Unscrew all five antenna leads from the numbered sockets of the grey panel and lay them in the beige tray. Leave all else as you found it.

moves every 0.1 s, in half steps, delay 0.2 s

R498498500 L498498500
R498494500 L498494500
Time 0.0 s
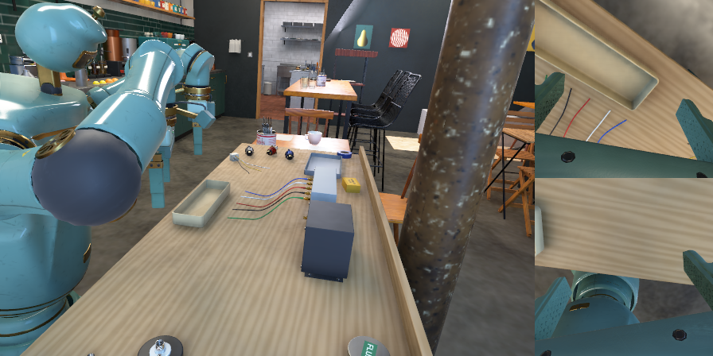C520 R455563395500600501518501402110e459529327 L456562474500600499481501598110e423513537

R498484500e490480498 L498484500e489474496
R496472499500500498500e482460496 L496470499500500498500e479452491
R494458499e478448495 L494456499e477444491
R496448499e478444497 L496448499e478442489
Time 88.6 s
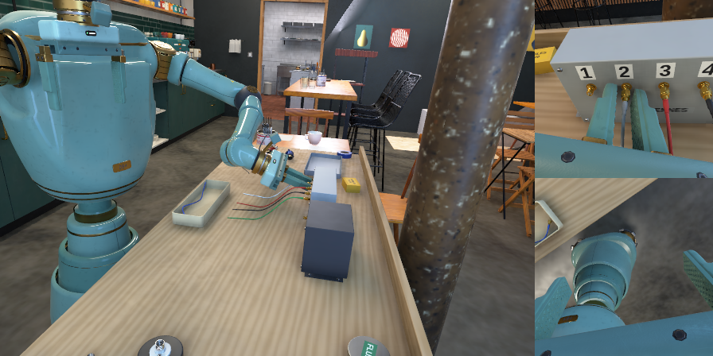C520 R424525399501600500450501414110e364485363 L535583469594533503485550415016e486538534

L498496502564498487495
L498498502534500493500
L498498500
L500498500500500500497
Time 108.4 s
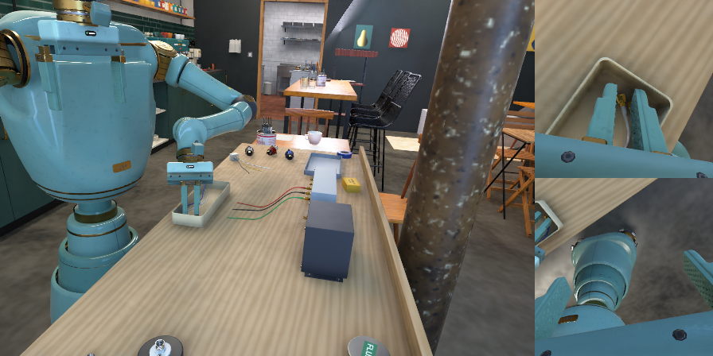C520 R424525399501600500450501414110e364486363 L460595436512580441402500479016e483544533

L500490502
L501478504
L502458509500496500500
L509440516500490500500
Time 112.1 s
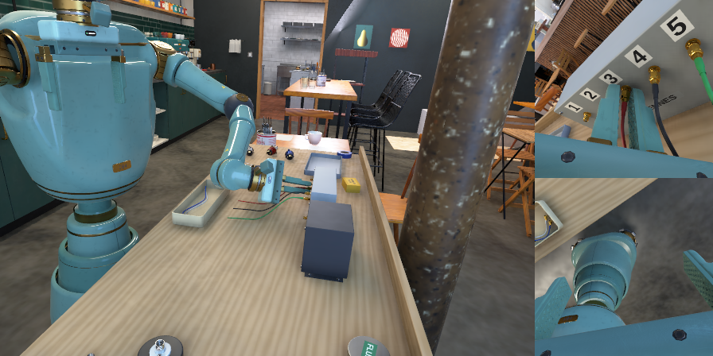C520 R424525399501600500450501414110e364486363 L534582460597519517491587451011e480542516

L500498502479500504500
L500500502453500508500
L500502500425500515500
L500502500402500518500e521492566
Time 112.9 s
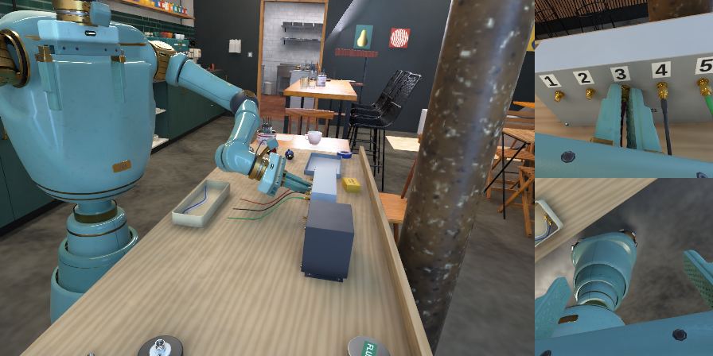C520 R423525399501600500450501414110e364486363 L534583460593536495483531406008e484540531

L500498498391498524500
L500498498393498522500
L500498498408498519500
L500498498433498514508e481526522
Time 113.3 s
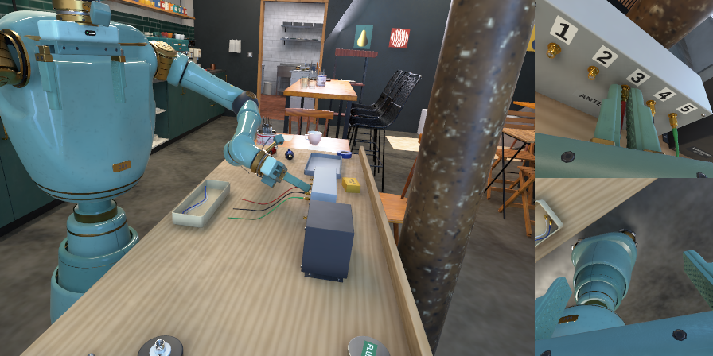C520 R423525400501600500450501414110e364486363 L534583460587532464485448416008e483544548

L500498498463498508500
hold
hold
L500498502502500500500
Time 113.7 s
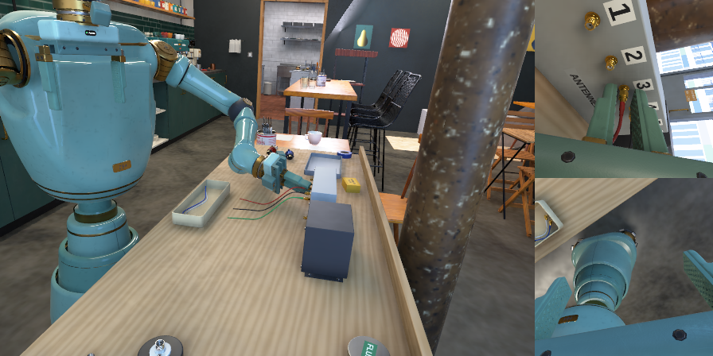C520 R424525399501600500450501414110e364486363 L534582459585518451492412454016e479550554

L500500502521500496500
L500500502545500491500
L500500500575500485500
L500502502598500480500e525464450
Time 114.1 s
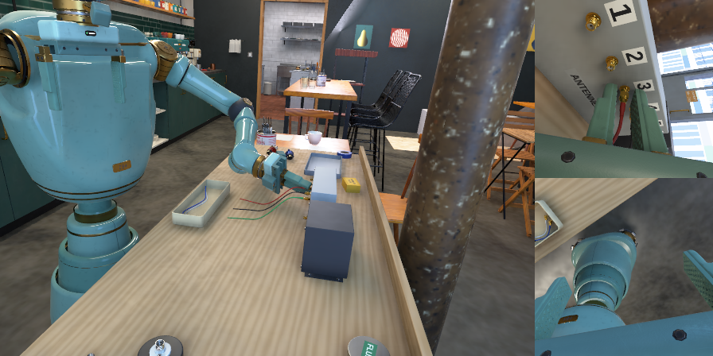C520 R424525399501600500450501414110e364486363 L535582459585520452491415448016e480549554

L499502504611500479500
L499500504613498479500
L499500504613498479500e504484415
L499498504613498477500
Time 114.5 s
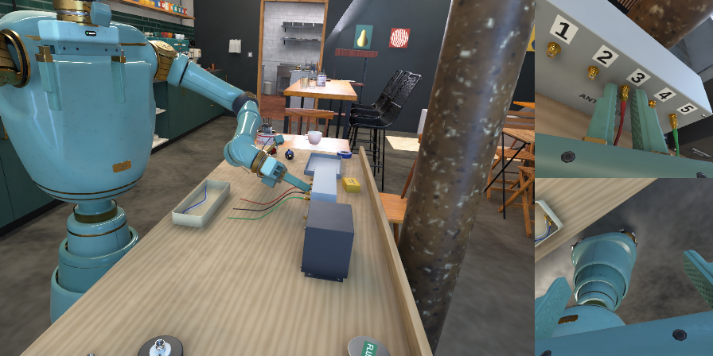C520 R424525399501600500450501414110e364486363 L534583460589535471483466407016e484543544

L501496504613498477500
L499496504611498479500
L498496502592498483500
L498496502566498488495e486502452
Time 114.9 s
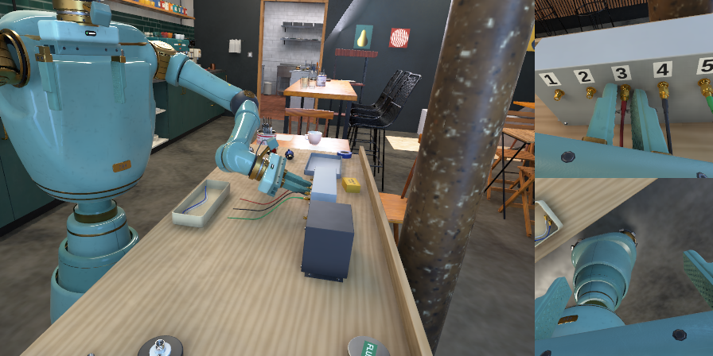C520 R424525399501600500450501414110e364485363 L534583460595531506486558420016e482541523

L498498502537500492500
L500498500513500497497
hold
L500498502496500501497
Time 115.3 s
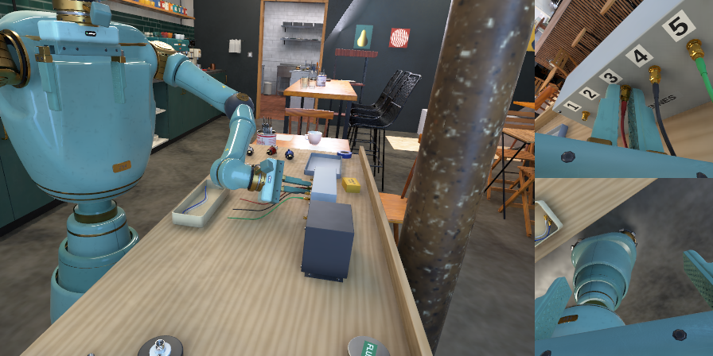C520 R424525399501600500450501414110e364486363 L534583460597519517492587451008e480541516

L500500502477500503500
L500500500453500508500
L500500500425500515500
L500502500402500520500
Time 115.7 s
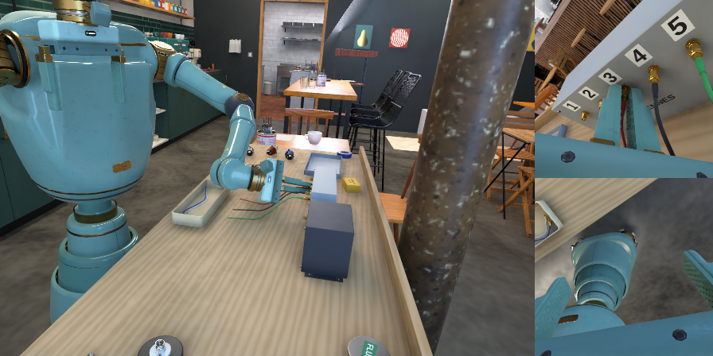C520 R424525399501600500450501414110e364486363 L534583460597521515491583445008e481541518

L500502500391498522500e516496577
L500500498389498521500
L500500498389498521500
L500498498387498523500
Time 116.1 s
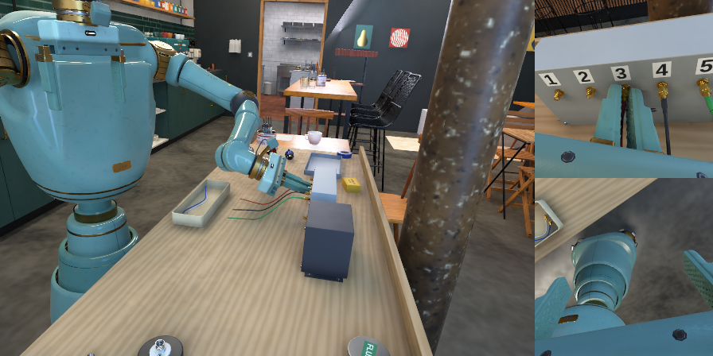C520 R423525399501600500450501414110e364486363 L534583460593537495483529406008e484540531

L500498498389498523500e485524568
L500498498391498522500
L500496498410498518500
L500496498433498514508
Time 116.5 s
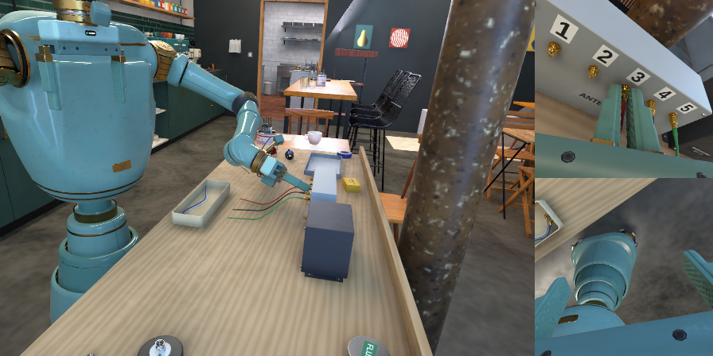C520 R423525400501600500450501414110e364486363 L534583460587532464485447416008e483544548

L500498500463498508500
L500498500487498503500e500500500
hold
L500500500504500501500
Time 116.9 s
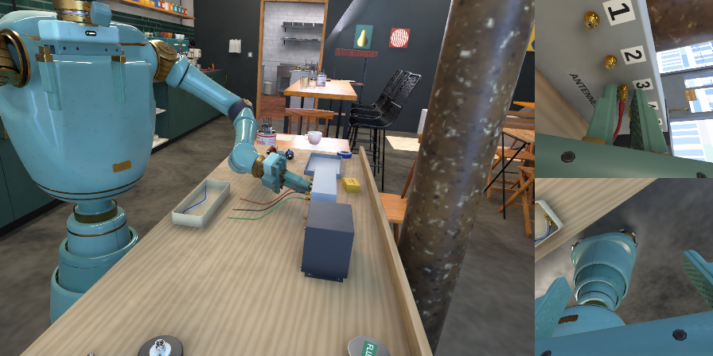C520 R424525399501600500450501414110e364486363 L534582459585518451491412453016e479550554

L500500500521500496500
L500500502545500491500
L500502502575500485500
L500502502598500480500
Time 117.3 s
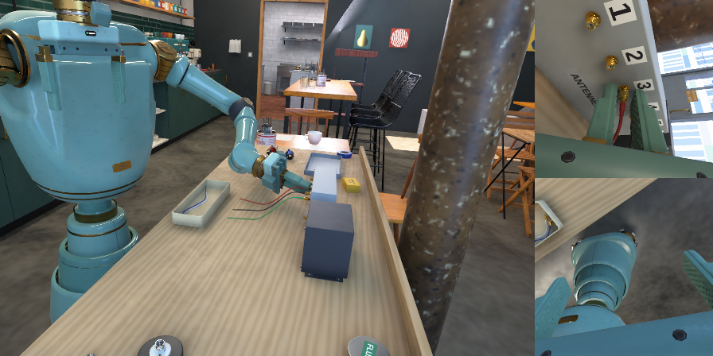C520 R424525399501600500450501414110e364485363 L534582459586521453490417445016e481547553

L500500502611498479500e521468433
L499500504613498479500
L501500504613500479500
L499500504611500479500
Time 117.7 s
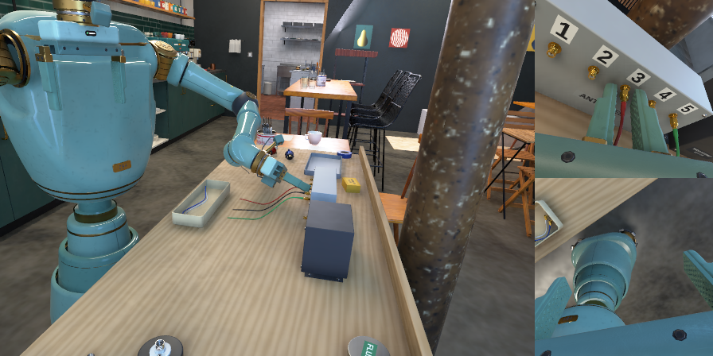C520 R424525399501600500450501414110e364485363 L534583460589536471484467407016e484542544

L499496504611498477500e488496414
L499496504611498477500
L500496502592498481500
L498496502566498488495
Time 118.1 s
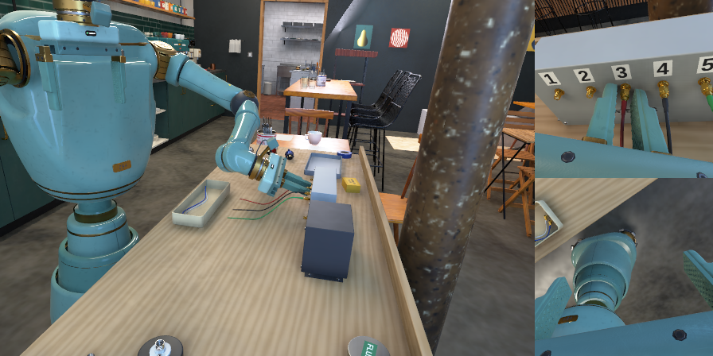C520 R424525399501600500450501414110e364485363 L534583460594533502485549414016e484540527

L498496502536498493500
L498500502513500497497
hold
L500498502500500500497
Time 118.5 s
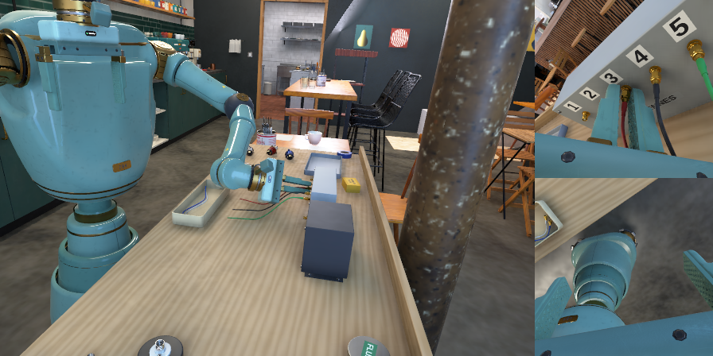C520 R424525399501600500450501414110e364485363 L534583460597519517491587451008e480542516

hold
L500498502496500501500
L500500502477500503500
L500500502455500509500
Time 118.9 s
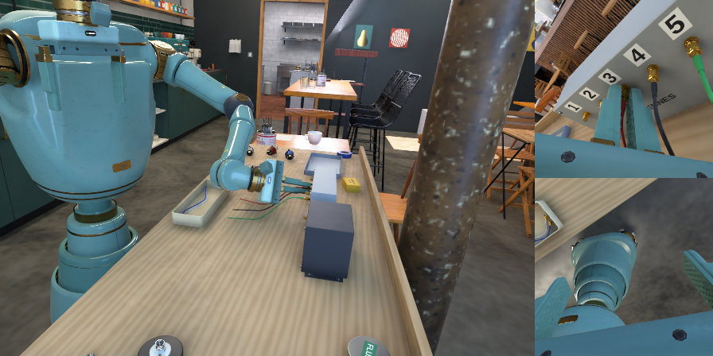C520 R424525399501600500450501414110e364485363 L534583460597519517491587451008e480542516

L500500500425500515500e519490547
L500502500400498519500
L500502500391498522500
L500500500389498521500
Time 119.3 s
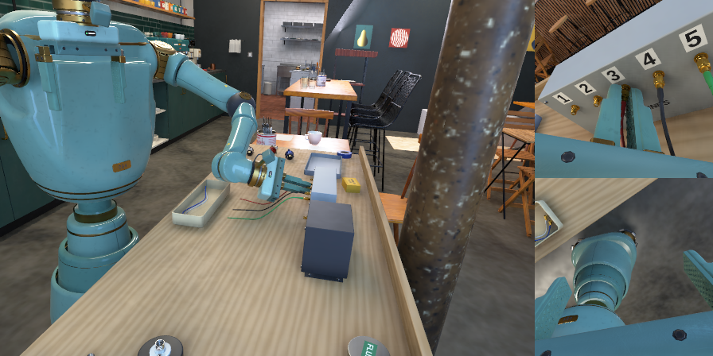C520 R424525399501600500450501414110e364485363 L534583460595531505486558420008e483540527

L500500498387498521500e503508582
L500498498387498523500
L500498498387498523500
L500496498389498523500
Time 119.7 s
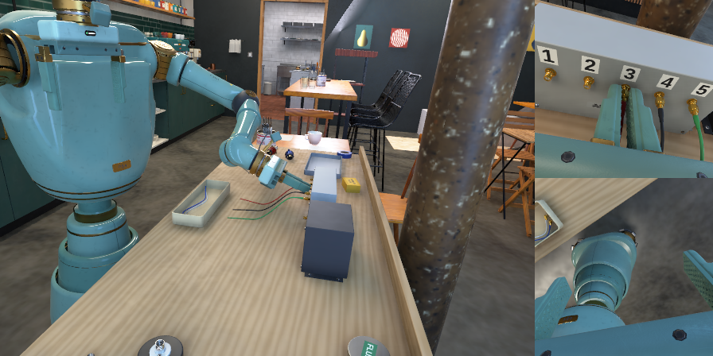C520 R423525400501600500450501414110e364486363 L534583460590537479482488402008e485541540

L500496498408498519500e479532542
L500496500433498514508
L500498500463498508500
L500498500
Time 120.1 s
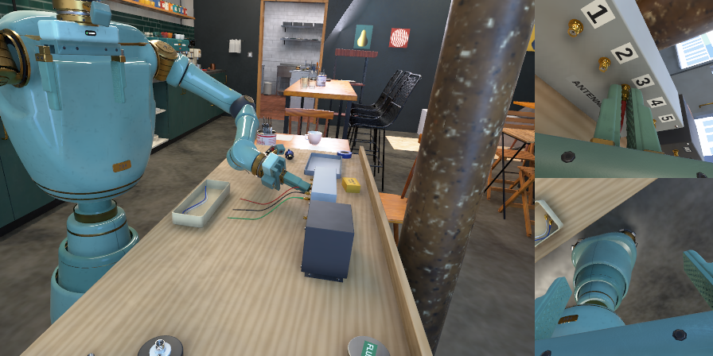C520 R423525400501600500450501414110e364486363 L534582459586523454489421440008e481548553

hold
hold
hold
L500500500524500495500
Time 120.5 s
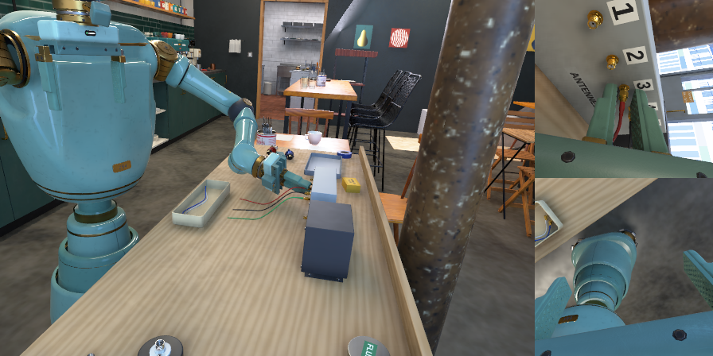C520 R424525399501600500450501414110e364486363 L534582459585518451492412454016e479550554

L500502502549500490500
L500502502577500486500e523466468
L500502502600500481500
L499500504611500479500
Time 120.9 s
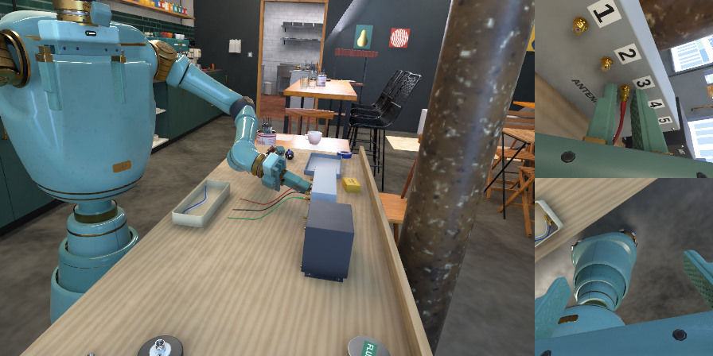C520 R424525399501600500450501414110e364486363 L534583460586525456488426434016e481548553

L499500504613498479500e512476423
L501500504613498479500
L502498502615498478500
L499498504615498478500
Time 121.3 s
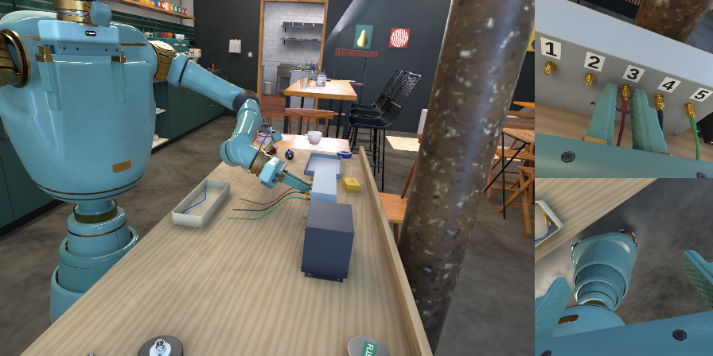C520 R424525399501600500450501414110e364486363 L534583460591538484483499402016e485541540

L497494503607498480500e482500421
L498496502587498484500
L498496502564500487495
L500498502534500493500
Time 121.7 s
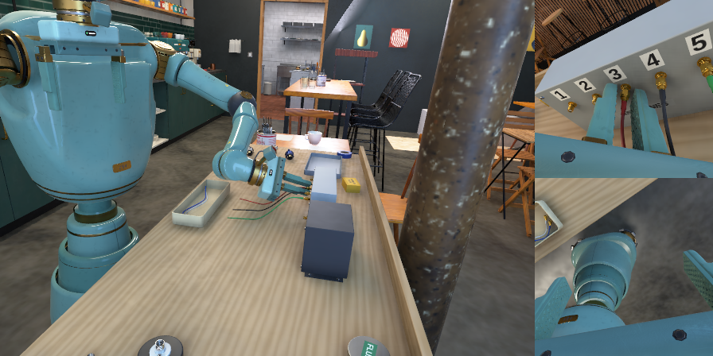C520 R424525399501600500450501414110e364486363 L534583461596526512488573433016e483540522

hold
L500498500500500500497
hold
L498498500500500500497
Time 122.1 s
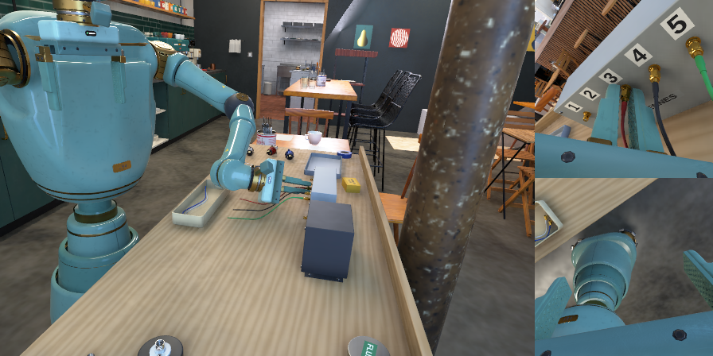C520 R424525399501600500450501414110e364486363 L534583461597519517491587451008e480541516

hold
hold
L498498500496500499500
L498498500477500503500
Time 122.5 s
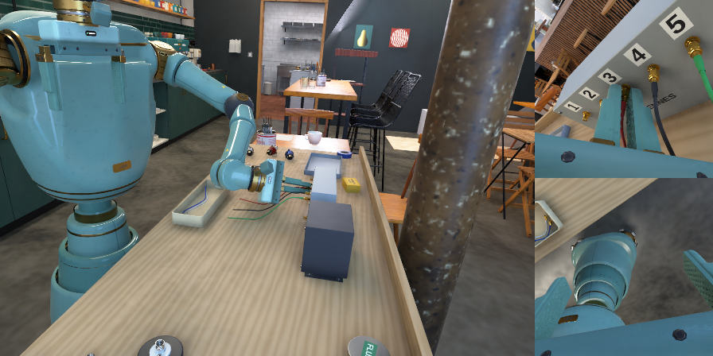C520 R424525399501600500450501414110e364486363 L534583461597519517491587451008e480541516

L498500500451500510500
L498500500421500516500
L498500500400500517500e520492570
L498500500389500519500
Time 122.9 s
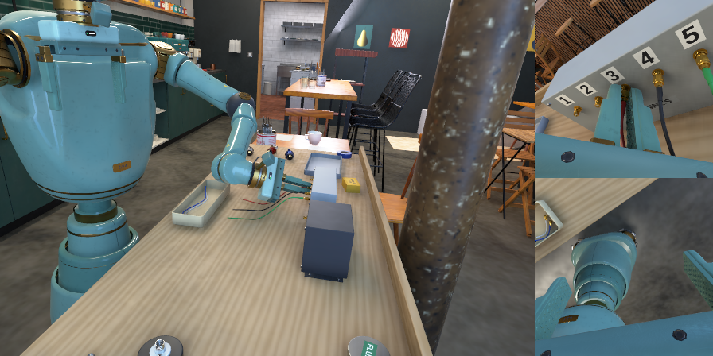C520 R424525399501600500450501414110e364486363 L534583460596527511488571431008e482541520

L498500498389498521500
L498500498387498523500
L498498498387498523500
L498496498389498523500e487524569
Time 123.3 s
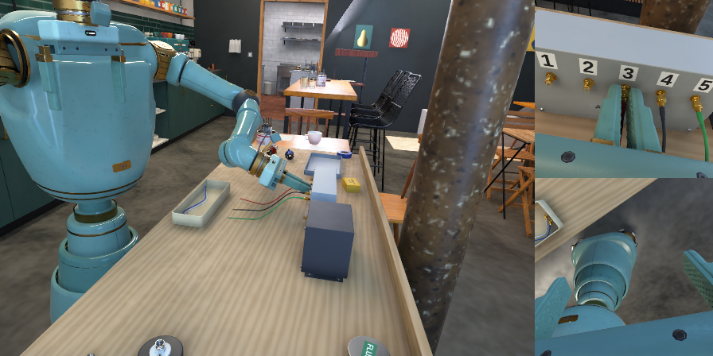C520 R423525400501600500450501414110e364486363 L534583460591538482482496402008e485540536

L498496500393498522500
L498496500412498518500
L500496500438498513508
L500498500466498507500
